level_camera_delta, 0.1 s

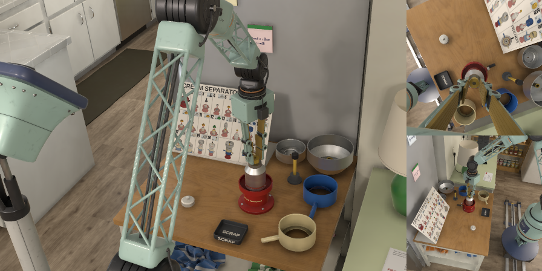R 93 1036 1469, 0 100 -1, 82 0 58, 31. Base. Camera 1992, -4 54 84, 100 8 0

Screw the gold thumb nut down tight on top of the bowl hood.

R500500502501543500494 B500500500
